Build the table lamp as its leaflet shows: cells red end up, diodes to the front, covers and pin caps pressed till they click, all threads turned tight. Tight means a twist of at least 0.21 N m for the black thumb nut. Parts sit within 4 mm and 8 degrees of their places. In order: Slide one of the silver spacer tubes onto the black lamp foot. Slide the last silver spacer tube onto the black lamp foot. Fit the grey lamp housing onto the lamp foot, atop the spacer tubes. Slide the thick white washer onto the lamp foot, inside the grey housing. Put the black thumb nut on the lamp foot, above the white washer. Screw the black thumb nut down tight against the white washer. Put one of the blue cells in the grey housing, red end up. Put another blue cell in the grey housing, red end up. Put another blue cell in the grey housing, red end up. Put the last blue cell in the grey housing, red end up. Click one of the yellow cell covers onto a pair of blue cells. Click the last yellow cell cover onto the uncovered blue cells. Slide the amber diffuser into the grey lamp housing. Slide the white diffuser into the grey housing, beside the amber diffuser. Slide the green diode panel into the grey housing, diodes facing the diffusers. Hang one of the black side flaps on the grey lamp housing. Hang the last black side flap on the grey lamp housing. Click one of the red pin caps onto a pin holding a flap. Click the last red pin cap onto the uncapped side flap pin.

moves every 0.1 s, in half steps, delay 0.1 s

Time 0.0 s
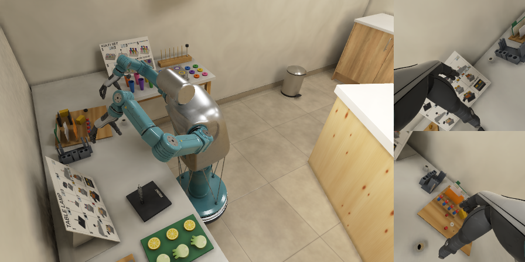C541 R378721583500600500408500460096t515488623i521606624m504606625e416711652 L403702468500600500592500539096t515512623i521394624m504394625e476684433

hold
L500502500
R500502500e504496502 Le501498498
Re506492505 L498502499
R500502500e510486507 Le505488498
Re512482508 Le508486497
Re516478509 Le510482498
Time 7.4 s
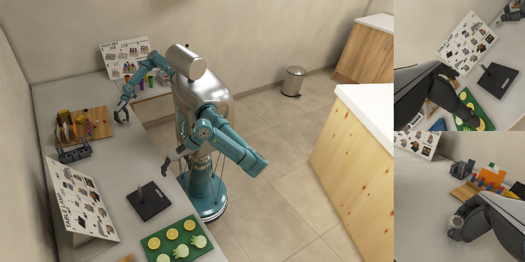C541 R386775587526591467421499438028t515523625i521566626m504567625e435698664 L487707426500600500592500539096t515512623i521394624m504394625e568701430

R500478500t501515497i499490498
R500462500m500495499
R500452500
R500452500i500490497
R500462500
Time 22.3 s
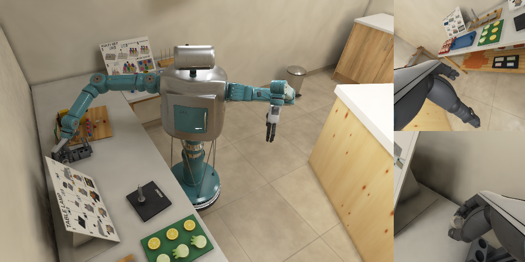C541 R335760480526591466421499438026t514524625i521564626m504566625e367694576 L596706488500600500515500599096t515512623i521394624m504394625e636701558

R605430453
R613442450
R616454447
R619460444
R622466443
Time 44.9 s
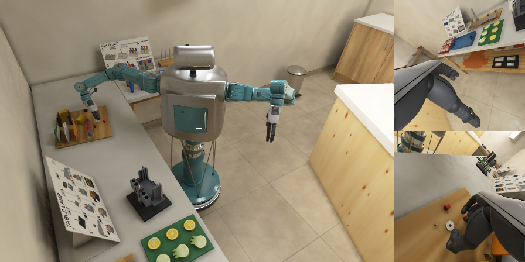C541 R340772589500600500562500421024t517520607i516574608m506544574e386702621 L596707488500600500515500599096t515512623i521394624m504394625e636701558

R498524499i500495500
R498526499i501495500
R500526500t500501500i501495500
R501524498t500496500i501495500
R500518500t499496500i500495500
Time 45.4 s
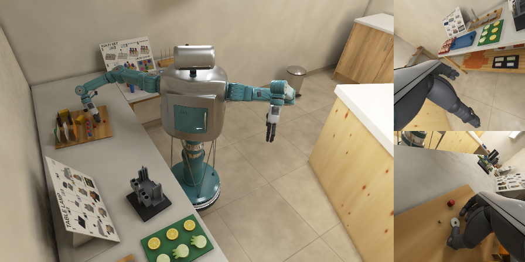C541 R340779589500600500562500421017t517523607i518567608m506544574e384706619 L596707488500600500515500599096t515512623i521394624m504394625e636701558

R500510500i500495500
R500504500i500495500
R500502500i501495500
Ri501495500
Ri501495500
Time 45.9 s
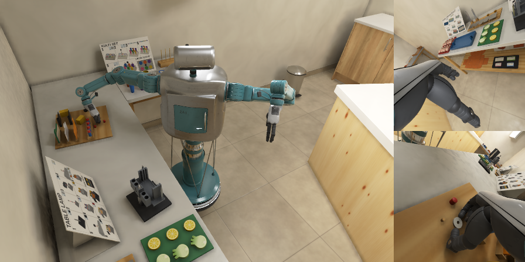C541 R339781589500600500562500421017t516519607i518560608m506544574e384706618 L596707488500600500515500599096t515512623i521394624m504394625e636701558

Ri500495500
Ri500495500
Ri500495500
Rt500501499i500499499
Rt501504499i501497498m500500499
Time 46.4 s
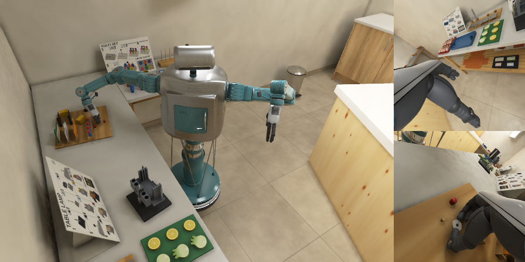C541 R339780589500600500562500421014t516519606i519554608m506544574e384706618 L596707488500600500515500599096t515512623i521394624m504394625e636701558

Rt501505499m500500497
Rt501505499i501496498
Rt500504499i501495497m500500497
Rt499504499i501494497m500500497
Ri501493496m500500497
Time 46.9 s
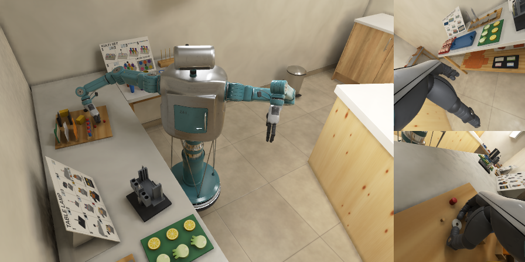C541 R339780589500600500562500421012t517523607i519555608m506544570e384706619 L596707488500600500515500599096t515512623i521394624m504394625e636701558

hold
R500492500t499503498m500500497
R501478498
R511460485499504502500
R524450467500508500500m500500497
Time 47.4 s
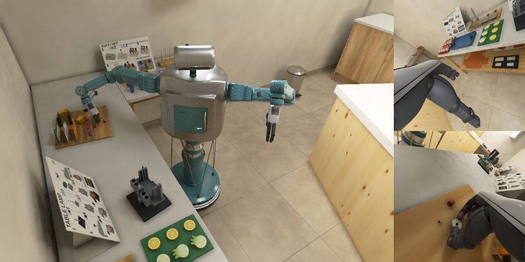C541 R341774587500600500560501420012t517523607i519556609m506544566e386704621 L596707488500600500515500599096t515512623i521394624m504394625e636701558

R540452439500514500500
R555460411499520497500
R566464396499524497500m500501498
R572468390499526497500
R573472386499526497500
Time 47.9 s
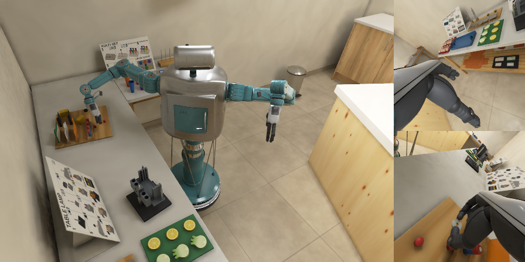C541 R355765565501600501545501411012t517523607i519556609m506545563e391697628 L596707488500600500515500599096t515512623i521394624m504394625e636701558

R573472386499526497500
R573472386499526497500
R573472386499528497500
R571472385498528499500
R571472385498526499500
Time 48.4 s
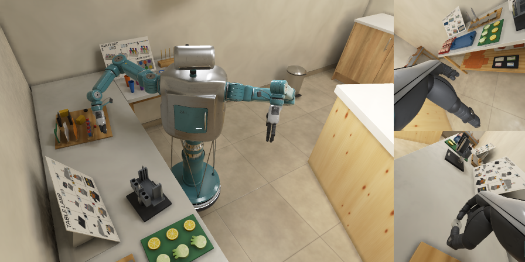C541 R374758535502600502522501403012t517523607i519555609m506545563e385687621 L596707488500600500515500599096t515512623i521394624m504394625e636701558

R574472384497526497500
R576474385497526497500e447502413
R576472385499526497500e446524406
R571470385499528497500e450536387
R571472385496528498500
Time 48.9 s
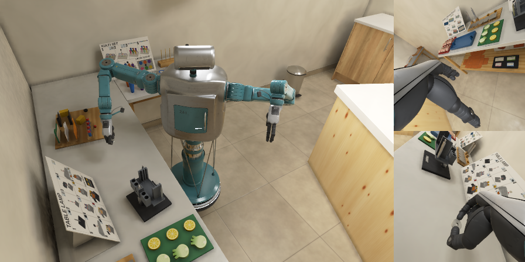C541 R395750501505600501497501400012t517523607i519555609m506545563e371688596 L596707488500600500515500599096t515512623i521394624m504394625e636701558

R571472385496528498500
R573470386499528497500
R572470388499528497500
R574472389498526499500e521516341
R575472387498526499500
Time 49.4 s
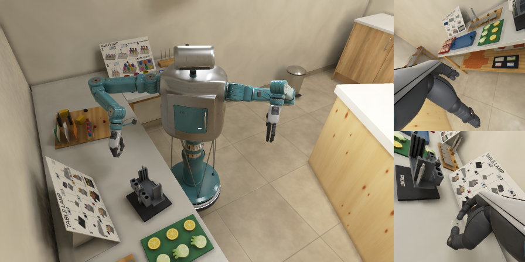C541 R412743474506600499475500403012t517523607i519555609m506545563e368695555 L596707488500600500515500599096t515512623i521394624m504394625e636701558

R573472386498526499500
R574472389499526497500
R573474392498526499500
R571474396498524499500
R563480403498522499500
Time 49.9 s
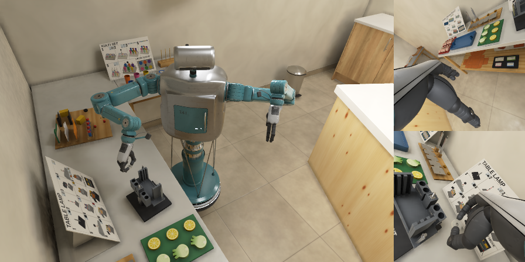C541 R431735444507600497452501412012t517523607i519555609m506545563e387695519 L596707488500600500515500599096t515512623i521394624m504394625e636701557

R556490415498518499500e585488428
R541506437498514499500
R528522458498510499500
R512534477t498503498
R502532490
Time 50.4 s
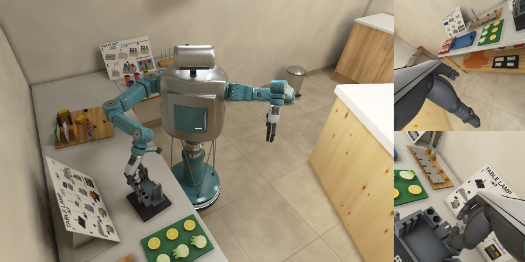C541 R441738429507600496442501418012t517523607i519556609m506545563e403695507 L596707488500600500515500599096t515512623i521394624m504394625e636701558

R498522499
hold
R500502500498500499500
hold
hold
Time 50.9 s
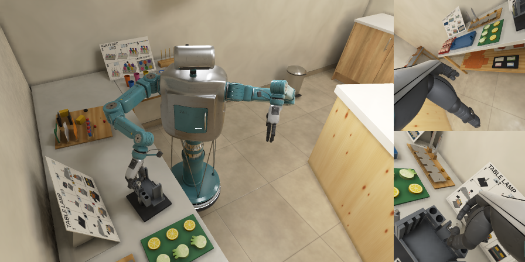C541 R441740429507600495442500418012t516523607i519556609m506545563e403697507 L596707488500600500515500599096t515512623i521394624m504394625e636701558

hold
R501504498497500497500
R501506498496500494500
R498508499498500495500
R500510500
R503514499
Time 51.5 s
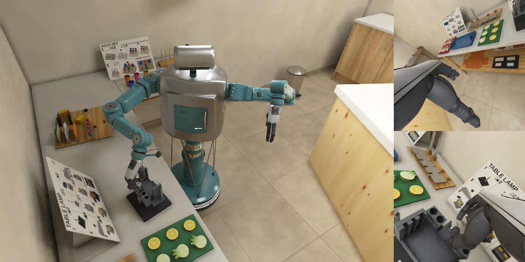C541 R441742428511599493442500418012t516523607i519556609m506545563e402699508 L596707488500600500515500599096t515512623i521394624m504394625e636701558

R503514499
R500512500
R500510500
R500512500
R500512500
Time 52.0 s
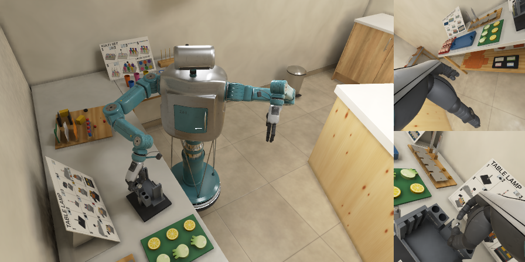C541 R441746428511599493442500418012t516523607i519556609m506545563e402700508 L596707488500600500515500599096t515512623i521394624m504394625e636701558

R500512500
R500508500
hold
hold
Rt499502499i500495498
R500500500t500501500i500499500
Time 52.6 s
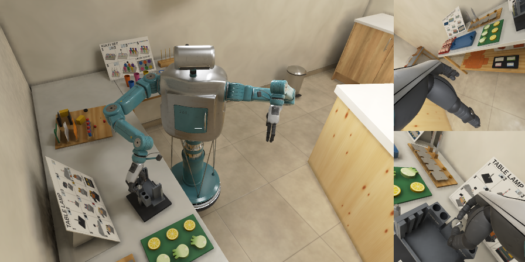C541 R441747428511599493442500418012t516523607i519556609m506545563e402701508 L596707488500600500515500599096t515512623i521394624m504394625e636701558

R500498500t500499500i500501500
R500494500t500498500i500502500
R497482501t500497500i500503500
R496468505t499495499i499509499m500499504
R483456519t498490505i498517499m500498507e477474512
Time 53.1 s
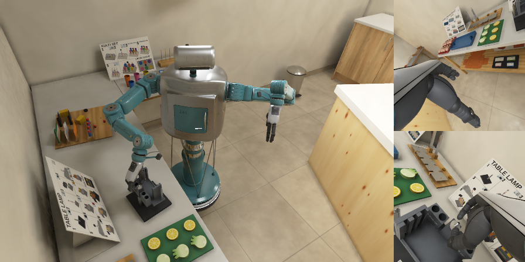C541 R440743429511599493442501418017t516520607i519559609m506545563e402699508 L596707488500600500515500599096t515512623i521394624m504394625e636701558

R465448539500502500500t499490508i498518499m500499509
R438458564502504501500t500494505
R420472585502504501500t501499500m500501505
R411490596502504501500t500502496
R407502601503506503500t501503495m500500502e419496597
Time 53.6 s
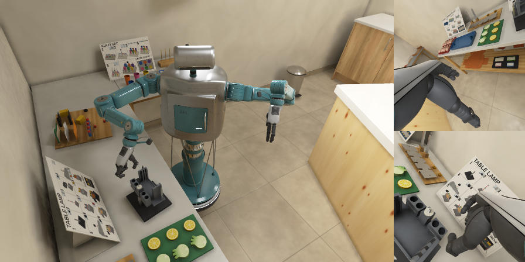C541 R424734446510599493440500420033t515512612i517577608m506544573e384696523 L596707488500600500515500599096t515512623i521394624m504394625e636701558

R407510601t501504495e425494609
R407512601504504502500e434494617
R406514602504506502500t500502498
R407512601504506502500
R407512601504506502500
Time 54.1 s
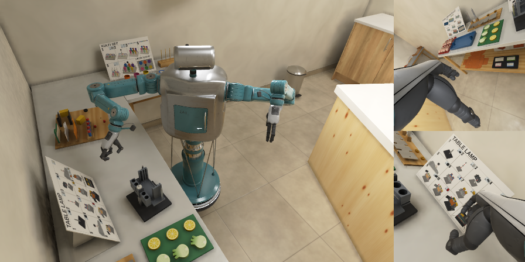C541 R397737476507600494436500423029t516516607i516577608m506543574e368694555 L596707488500600500515500599096t515512623i521394624m504394625e636701558

R407510601
R407510601502504501500
R407512601502506501500
R407512599504506502500e524478631
R409512600503506503500e535482621
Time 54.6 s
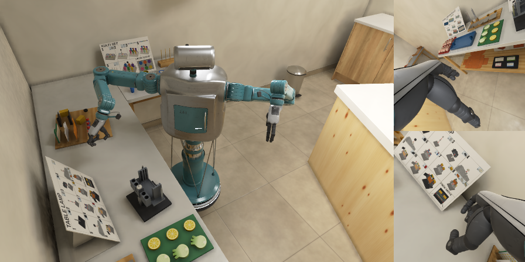C541 R375740501506600495433500426029t516516607i516577608m506543574e369689593 L596707488500600500515500599096t515512623i521394624m504394625e636701558

R408512601e546484617
R409512604502504501500
R409510604502506501500
R412510603502506501500
R414512604504506502500e547490561
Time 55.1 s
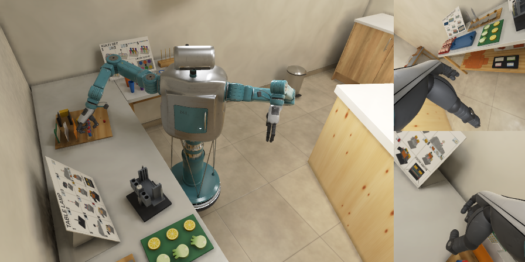C541 R352743528505600496430500429029t516516607i516577608m506543574e383683618 L596707488500600500515500599096t515512623i521394624m504394625e636701558

R413512606503506503500e543496550
R415512606501504503500e538498541
R418512610501504503500e532502532
R421512612503506503500e527512528
R425512613504506502500e522522523
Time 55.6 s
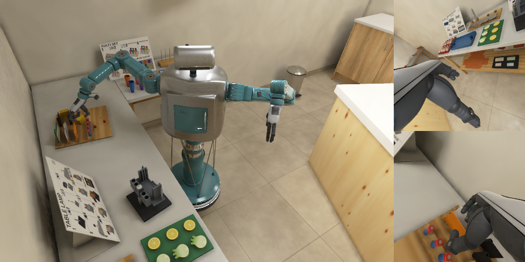C541 R328746560502600497426500433029t516516607i516577608m506543574e393684629 L596707488500600500515500599096t515512623i521394624m504394625e636701558

R429510615504504502500
R435512620504504502500
R446512625503504503500
R460512629501504503500
R472520630502504501500
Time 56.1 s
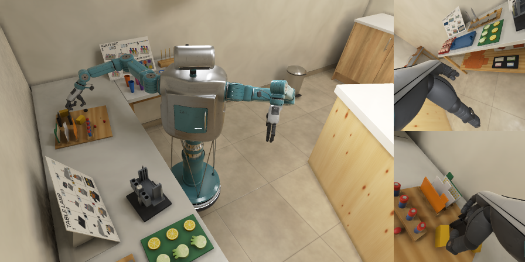C541 R314749593501600498423500436029t516516607i516577608m506543574e397693633 L596707488500600500515500599096t515512623i521394624m504394625e636701558

R480532627504504502500
R487552608504504502500
R492566586
R495570555502502501500
R495566531
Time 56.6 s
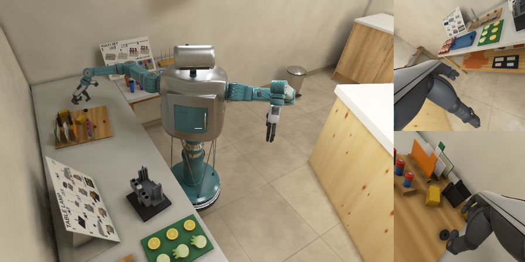C541 R311765616500600499422500438029t516516607i516577608m506543574e398705632 L596707488500600500515500599096t515512623i521394624m504394625e636701558

R496550514
R498534504
R500518500
hold
hold
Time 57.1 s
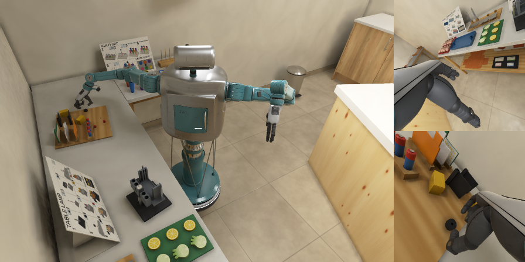C541 R311771618500600500422500438029t516516607i516577608m506543574e397709630 L596707488500600500515500599096t515512623i521394624m504394625e636701558

hold
R498508499t500505500i500495500
R498518499
R498526499502500501500i500495500
R498528499t501503500i501495500
R498526499i501495500
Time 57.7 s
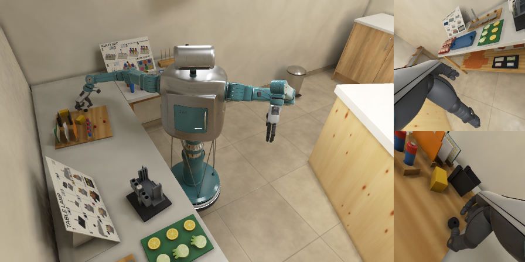C541 R310776617500600501422500438021t516521607i517571608m506543574e396712629 L596707488500600500515500599096t515512623i521394624m504394625e636701558

R500522500t501502500i501495500
R500516500i500495500
R500510500t500503500i500495500
R500506500t500504500i500495500
Rt501504500i501495500
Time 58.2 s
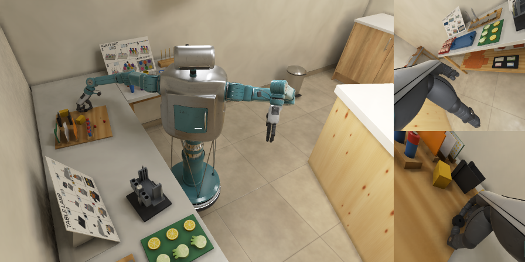C541 R310780617500600500421500438014t517525607i518564608m506543574e396714627 L596707488500600500515500599096t515512623i521394624m504394625e636701558

Rt500500499i500499499
Rt500502498i500497498m500500499
Rt500504498i501495497m500500497
Rt500505499
Rt500505499i501494498m500500497
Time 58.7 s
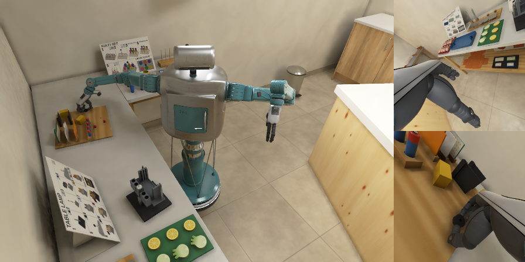C541 R310780617500600501422500438012t517527606i518564607m506543572e396714627 L596707488500600500515500599096t515512623i521394624m504394625e636701558

R500492500i501493498m500500497
R500480500m500500497
R500466500m500500497
R500454500
R500448500m500500497
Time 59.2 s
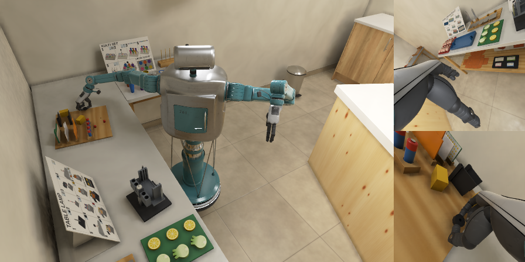C541 R310773617500600501421500438011t518528607i518564608m506544568e397711629 L596707488500600500515500599096t515512623i521394624m504394625e636701558

R500446500
R500454500
R501464498m500501497
R500478500
R500490500
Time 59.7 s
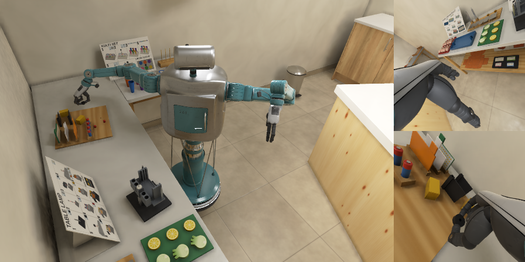C541 R310762617500600501422500438011t518528607i518564608m506544563e398705632 L596707488500600500515500599096t515512623i521394624m504394625e636701558

hold
hold
hold
B503503499
B510512499
B519523498
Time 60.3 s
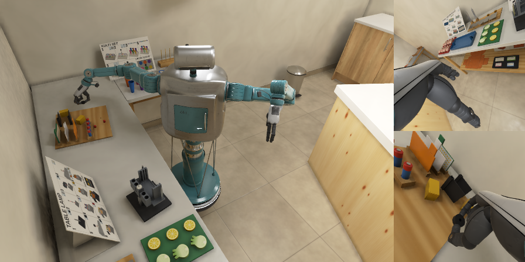C541 R312763616500600500421500438011t518528607i518564608m506545563e400705630 L597706486500600500516500599096t515512623i521394624m504394625e638701555

B528533496
B534539495
B536541495
B533539496
B527533497
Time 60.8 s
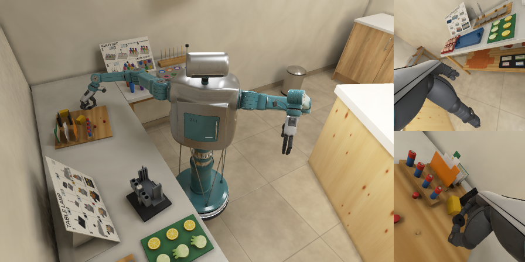C541 R331762597500600501420500439011t518528607i518564608m506545563e418705611 L614707463500600500517500599096t515512623i521394624m504394625e655701532

B519523498
B509510499
hold
hold
hold
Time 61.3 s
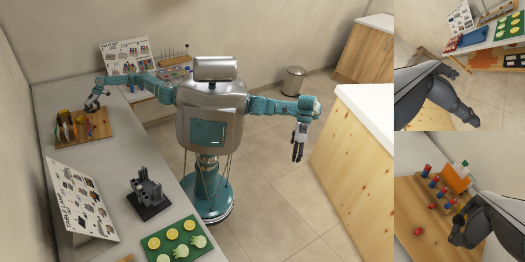C541 R335762593500600501420500440011t518528607i518564608m506545563e424705605 L618706457500600500518500598096t515512623i521394624m504394625e660701526

hold
hold
hold
hold
hold
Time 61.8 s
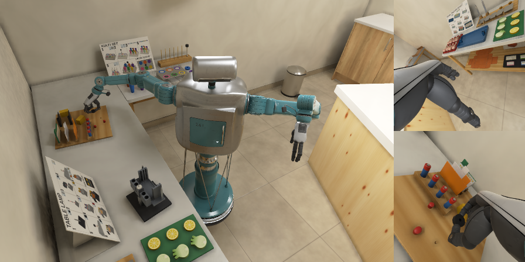C541 R336762593500600501420500440011t518528607i518564608m506545563e423705605 L619707457500600500518500598096t515512623i521394624m504394625e660701526

R509496480500490500500
R516494459500480500500
R523490440500472500500
R528488427500468500500
R536484411500460500500
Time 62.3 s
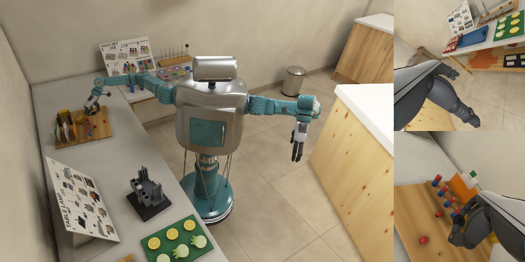C541 R340760581500600501433500426011t518528607i518564608m506545563e425704606 L619707457500600500518500598096t515512623i521394624m504394625e660701526

R544482397501452498500
R549480386499448497500
R551480381498446499500
R553480377498442499500
R556480376498442499500
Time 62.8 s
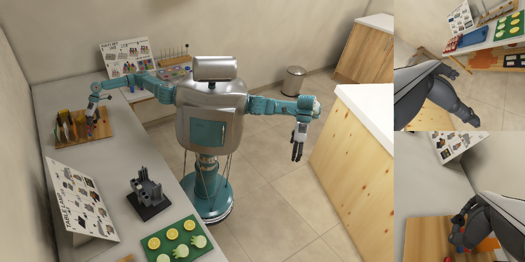C541 R353755551499600501475501403011t518528607i518564608m506545563e421703603 L619707457500600500518500598096t515512623i521394624m504394625e660701526

R559478378498442499500
R561478378501442498500
R561478378501442498500
R563480379498442499500
R566480383498442499500
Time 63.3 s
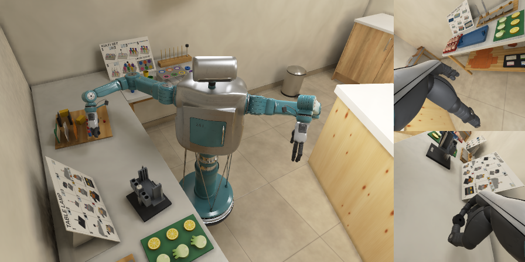C541 R369750518499600501528501404011t518528607i518564608m506545563e408701591 L619707457500600500518500598096t515512623i521394624m504394625e660701526

R568478384498442499500
R571478385499442497500
R575478387501442498500
R576478389500442500500
R579478393498442499500
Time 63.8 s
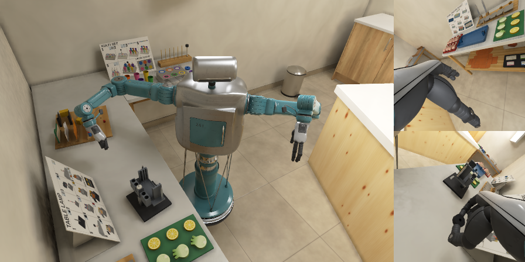C541 R388744487499600501573501432011t518528607i518564608m506545563e394695566 L619707457500600500518500598096t515512623i521394624m504394625e660701526

R584480395498444499500
R590480398500444500500
R593478401500442500500
R595478405500442500500e514468366
R599480406498444499500e529468362
